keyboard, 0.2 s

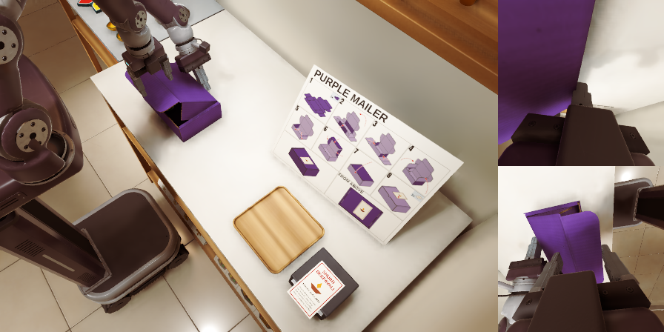R -265 718 676, 2 100 5, -77 5 -64, 76. L -146 848 780, 33 86 -39, 77 -1 64, 0. Base. Camera 917, -1 87 49, 100 1 0

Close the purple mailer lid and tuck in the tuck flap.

R> d4 f19 w3 k3 j1 x16 L> d2 w2
